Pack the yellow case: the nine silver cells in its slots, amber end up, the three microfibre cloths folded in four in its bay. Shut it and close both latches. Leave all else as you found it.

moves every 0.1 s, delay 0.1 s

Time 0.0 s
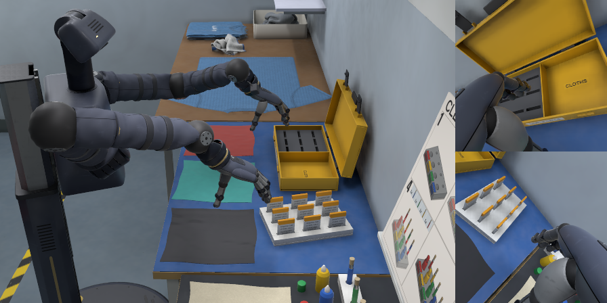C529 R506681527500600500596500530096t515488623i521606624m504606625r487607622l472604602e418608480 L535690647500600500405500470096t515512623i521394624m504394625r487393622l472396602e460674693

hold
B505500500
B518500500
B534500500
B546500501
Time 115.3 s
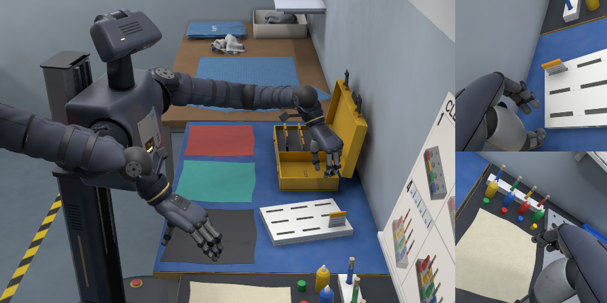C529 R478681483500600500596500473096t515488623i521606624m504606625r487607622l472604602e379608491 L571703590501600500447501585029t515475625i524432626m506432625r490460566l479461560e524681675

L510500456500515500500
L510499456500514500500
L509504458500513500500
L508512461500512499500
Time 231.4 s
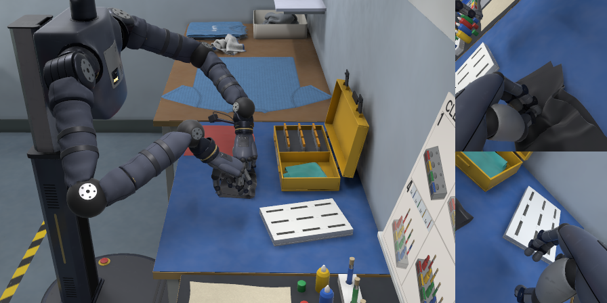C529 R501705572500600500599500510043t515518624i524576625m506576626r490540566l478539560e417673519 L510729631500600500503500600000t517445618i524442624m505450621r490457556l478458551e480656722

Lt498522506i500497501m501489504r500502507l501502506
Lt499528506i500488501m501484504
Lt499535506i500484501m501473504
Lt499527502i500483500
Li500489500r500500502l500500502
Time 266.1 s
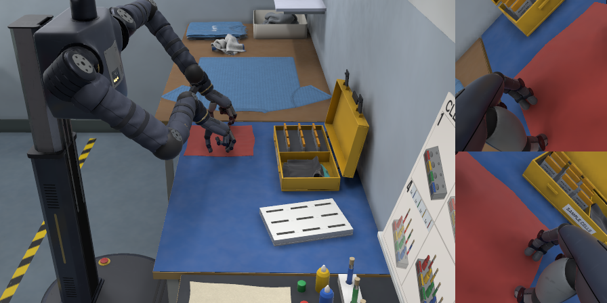C529 R493729679500600500600500510045t515517625i524577626m507577626r490540566l479539560e456679596 L496729731500600500402500518044t515483625i523423625m507424625r490460566l478461559e425627773

hold
hold
hold
R500500500 L500501500
R500502500 L500503500
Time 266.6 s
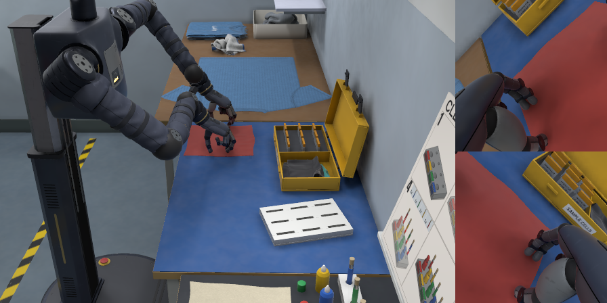C529 R494729679500600500600500510045t515517625i524577626m507577626r490540566l479539560e456679596 L496729731500600500402500518044t515483625i523423625m507424625r490460566l478461559e425627773

L500504500
R500502500 L500504499
L500504499
R500502500 L500503500
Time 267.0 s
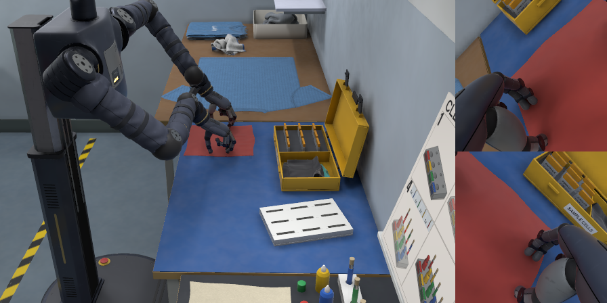C529 R494730679500600500599500510045t515517625i524577626m507577626r490540566l479539560e456679596 L496730731500600500402500518044t515483625i523423625m507424625r490460566l478461559e426628773

R500502500 L500503500
R500502500 L500504500
R500502500
R500502500 Lt500499500
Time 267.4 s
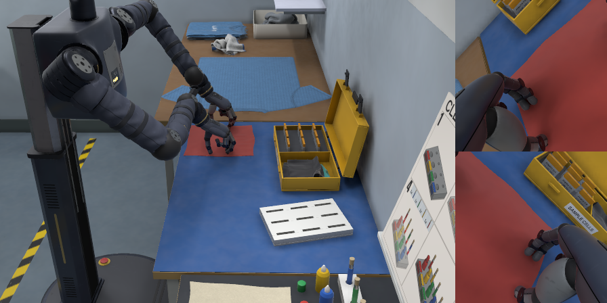C529 R493730679501600500599499510045t515517625i524577626m507577626r490540566l479539560e455680596 L496731731500600500402500518045t515483624i523424625m506424625r490460566l478461559e426628773

R500503500 L500503500
hold
Rt501501500 Li501500501
Rm499499500 Lm499499501
Rt501501499m499499499
hold
Lt500498500m500499501
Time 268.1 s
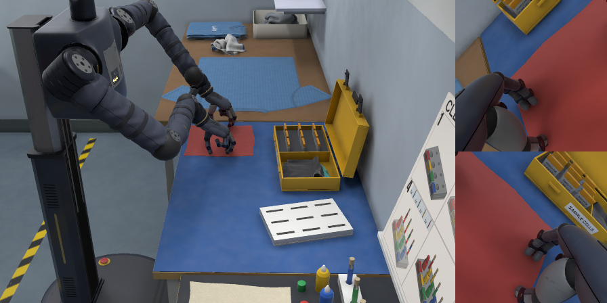C529 R493730679500600500599499510044t515517624i524577626m506576625r490540566l479539560e455680596 L496730731500600500402500518044t515484624i524424626m506424625r490460566l478461559e426628773

Rt501504500i500495500m500496500 Lt500495500i500505500m500504501
R501503500 Li500506500m500505500
Ri500494500m501496501 Lt500495500i500507500m500505500
R500504499t500504501i500494500m501496501 Lt500495500i500507500m500506500
Rt500504500i500494499m500495500 Li500507500m500505500
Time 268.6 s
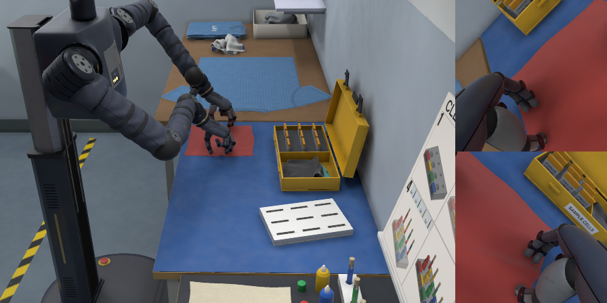C529 R494730679501600500599499510039t515519624i524573626m506572625r490540566l479539560e455680596 L496730731501600500402501518036t515480625i524429626m506428626r490460566l478461559e427628773

Rt500505500i499494500m500495500 Lt500495500i500508499m500506500
Rt500505500i500494500m500494500 Lt500495500i500508499m500506500
R501504499t500505500m500495500 L499505501t500494500i500508500m500506500
Rt500506500i500494500m500495500 L499504501t501494500i500506500m500505500
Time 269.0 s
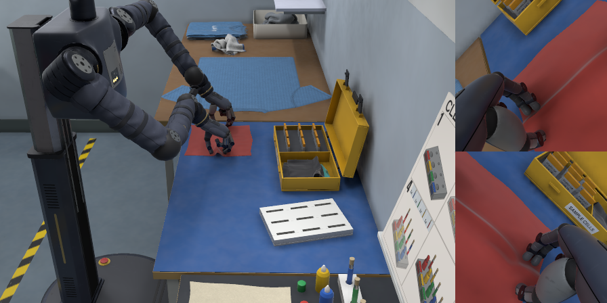C529 R493730679500600500599500510030t515521625i524566626m506567626r490540566l479539560e455680596 L496730730500600500402500518025t514476625i524437626m506435625r490460566l478461559e426628773

Rt500507500i500494500m500494500 Lt501493500i500506500m500505500
Rt500503500i500494500m500495500 L500504501t501493499i500508499m500505499
Ri500494500m500494500 Lt500492499i500507499m500505500
R502504499i499494499m500494499 Lt500492499i499507499m500505500
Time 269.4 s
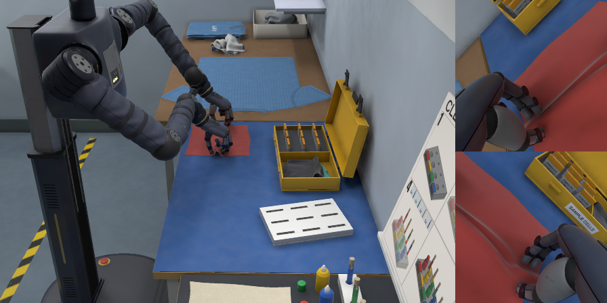C529 R493730680500600500599500510022t514522625i524559626m506560626r490540566l479539560e455680596 L496730731500600500402500518014t515471625i524444626m506442625r490460566l478461559e426628773

Ri499493499m500494499 L501503501i499506499m500504500
Ri500494500m500495500 Lt501499500i499506499m500505500
Ri500496500m500496500 Li500505499m500505500
Ri500495499m500495500 Lm500505500
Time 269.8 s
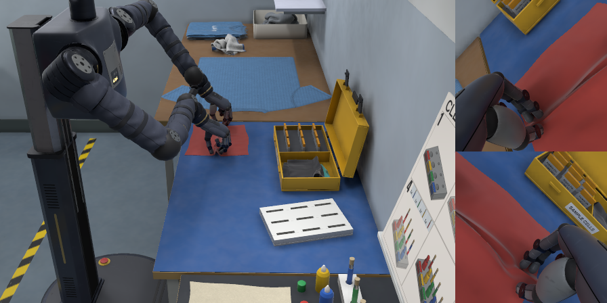C529 R493730679500600500599500510015t515522625i524552626m507553625r490540566l479539560e455680596 L496730731500600500402500518004t515468625i524451625m506448625r490460566l478461559e426628773

R502503499i500495499m500495500 L500504501m500505500
Rm500495500 Lt501491498i499502499m500502498
Rt501513498i499498500m499498499r500500499 Lt502479493i497507497m499507495r500500498l501500498
R501504499t502526494i497493497m499493496r500500497l500500498 L500503501t504468488i495512495m499511493r500500497
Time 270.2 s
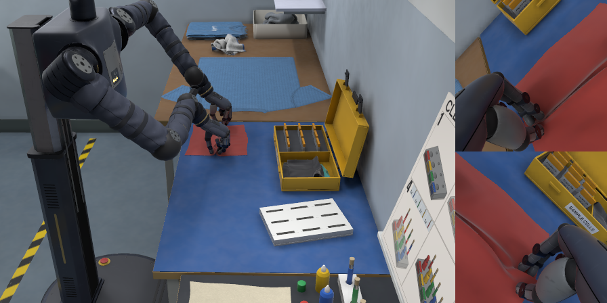C529 R493730679500600500599500510011t515522625i524547625m507548625r490540566l479539560e455680596 L496730731500600500402500518001t515468625i524452625m506452624r490460566l478461559e426628773

Rt503536488i495488494m498488492 Lt504469486i495514494m499512493l501500497
Rt504532487i496488494m498487492r500500497l500500497 L500503501r500500497
Rt504532487m498486492r500500497 Lt506470486i499516493m500512493r500500497l500500498
R501504499i495491495r500500497l501501497 Lr500500497l500500498
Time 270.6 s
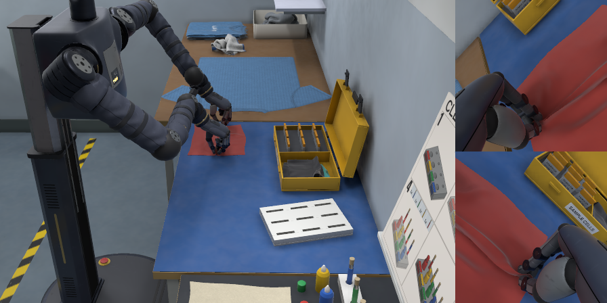C529 R493730679500600500599500510000t515533624i523544624m507547624r490540563l479539557e455680596 L496731730500600500402500518000t514464624i523453625m505452624r490460562l479460556e426628773

R501505499t503531487i495489494m498486492r500500497 L500504501t505470486r500500497l500499498
Rt504531487m498486492r500500497l501501498 Lm498513493r500500497l500499498
Rl500500498 Ll500499498
Rr500501497l500500498 L500503501t504469486r500499498l500499498
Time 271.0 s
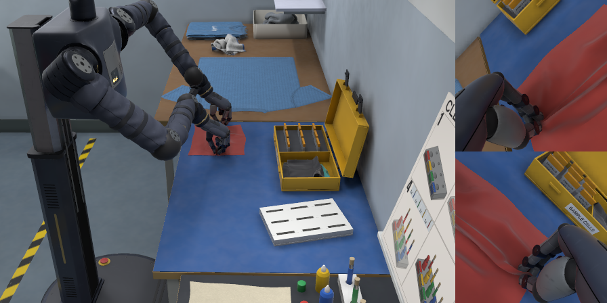C529 R494730680501600500599499510000t516534624i524545624m506546624r490540560l479540554e455680597 L496731731500600500402500518000t514464624i523453625m507452624r490460559l479460553e427628773

Rt503531487l500500498 Ll500499498
R500506499l500501498 L500504501r500499499
Rr499501499 Lr499499499
R500505499
Rr500501499l500501499 Lr499499499
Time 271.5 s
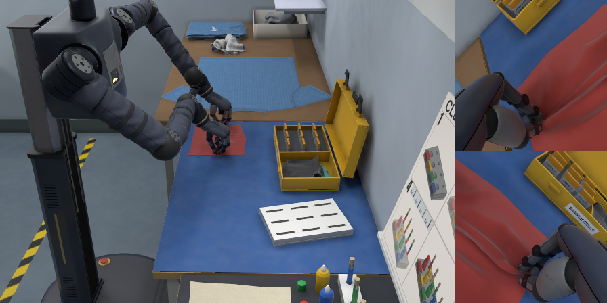C529 R493730680501600500599499510000t516534624i525546624m506546625r490542556l478542551e455680597 L496731731500600500402500518000t514464624i523453625m507452624r490458556l478458551e427628773

Rr500502499 Lr500499499
Rt503531486
L500503501r500499499
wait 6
R500502499 L500500501
R500497499 L500495501
R501490499 L500489501
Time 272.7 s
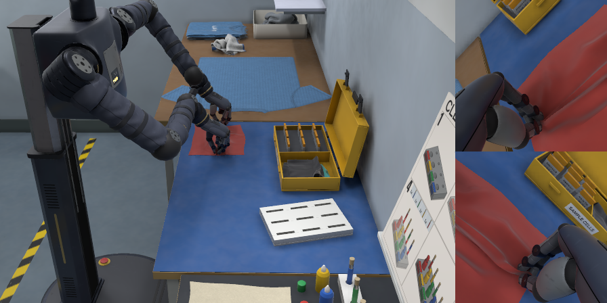C529 R493730680500600500599500510000t516535624i525545624m506545624r490543556l478542551e455680596 L496730731500600500402500518000t514463624i523453625m507452624r490457556l478458551e426628773

R500484499 L500483500
R500479499 L500478499
R500477499 L500476499
R500476500e512487500 L500476500
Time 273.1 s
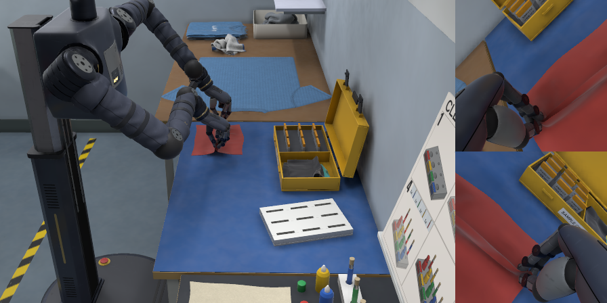C529 R493720679500600500600500510000t516535624i525545624m506545624r490543556l478542551e457678596 L496720731500600500402500518000t514463624i523453625m507452624r490457556l478458551e422623774

R500476500e517482500 L500477500
R500476500e515484500 L500476500
R500477500e513484501 L500477500
R500478500e513482500 L500478500
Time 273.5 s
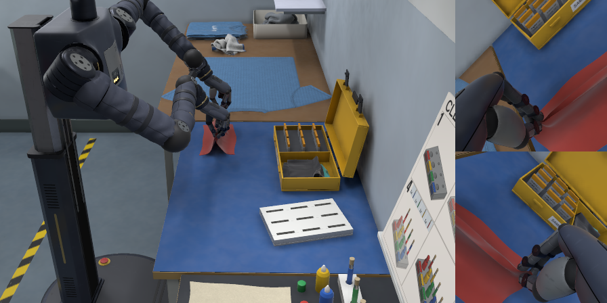C529 R494711679500600500599499510000t516535624i525545624m506545624r490543556l478542551e464671596 L496711731500600500402500518000t514463624i523453625m507452624r490457556l478458551e417619775

R500481499e510486501 L500482500
R500486500e506492501 L500486500
R500490500 L500490500
R500494500 L500494500
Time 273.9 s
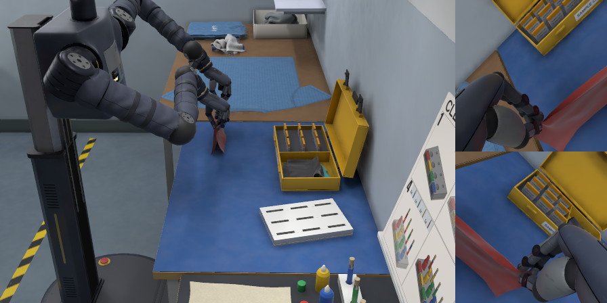C529 R494705679500600500600500510000t516535624i525546624m506545624r490543556l478542551e467667596 L496705731500600500402500518000t514463624i523453625m507452624r490457556l478458551e414616775

hold
hold
hold
hold
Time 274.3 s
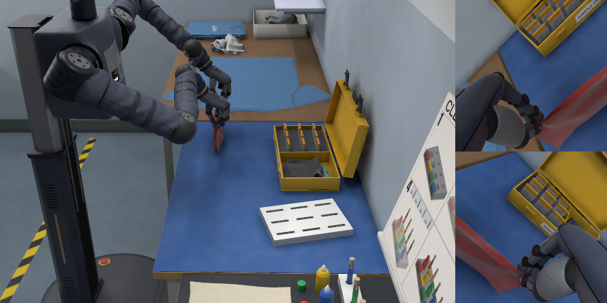C529 R494704679500600500600500510000t516535624i525546624m506545624r490543556l478542551e467666596 L496704731500600500402500518000t514463624i523453625m507452624r490457556l478458551e414616775

hold
hold
hold
hold
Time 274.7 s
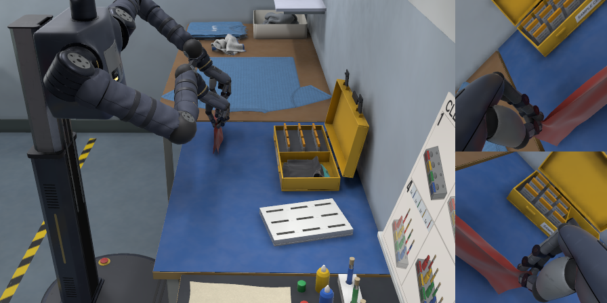C529 R494704679500600500600500510000t516535624i525545624m506545624r490543556l478542551e467666596 L496704731500600500402500518000t514463624i523453625m507452624r490457556l478458551e414616775

hold
hold
hold
hold
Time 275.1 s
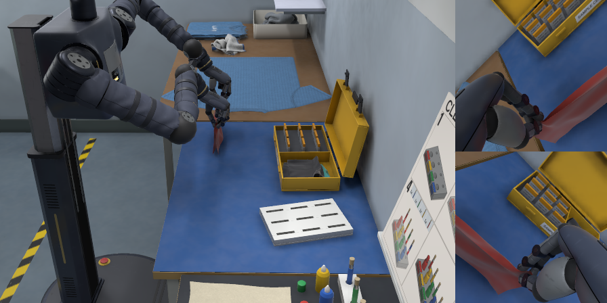C529 R494704679500600500600500510000t516535624i525545624m506545624r490543556l478542551e467666596 L496704731500600500402500518000t514463624i523453625m507452624r490457556l478458551e414616775

hold
hold
hold
hold
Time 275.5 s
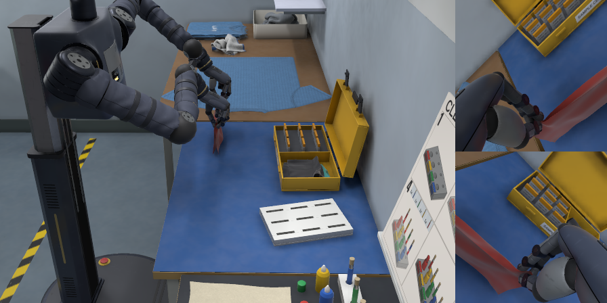C529 R494704679500600500600500510000t516535624i525545624m506545624r490543556l478542551e467666596 L496704731500600500402500518000t514463624i523453625m507452624r490457556l478458551e414616775

hold
hold
R500497495 L500497496
R500494490e507493491 L500494491
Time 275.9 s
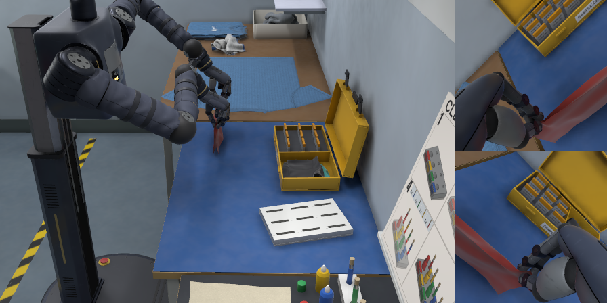C529 R493704678500600500599500510000t516535624i525546624m506545624r490543556l478542551e467666595 L496703730500600500402500518000t514463624i523453625m507452624r490457556l478458551e414616775

R500492485e512487485 L500492485
R500490481e510490482 L500491481
R500492475e506497477 L499492475
R499494472e508493473 L499494472
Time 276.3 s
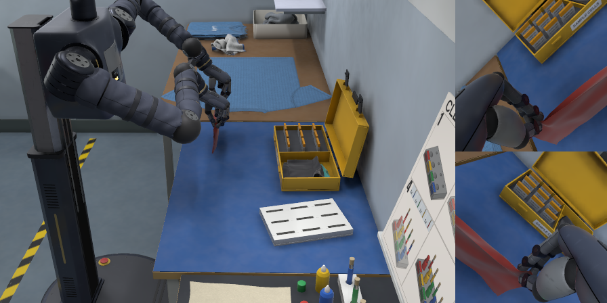C529 R493700671501600500599499510000t516535624i525546624m506545624r490543556l478542551e470663587 L495700722500600500402500518000t514463624i523453625m507452624r490457556l478458551e416618775

R498497470e509488471 L498497470
R498499470e506492471 L498499470
R498501470e501498471 L498501470
R498501470e499500471 L498501470
